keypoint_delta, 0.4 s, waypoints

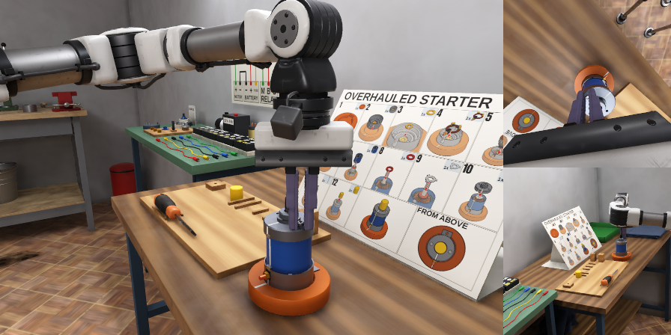R 60 175 411, 0 100 0, -100 0 9, 8. Camera 298, 0 25 97, 100 2 0

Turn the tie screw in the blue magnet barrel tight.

R505500501506500527492499471
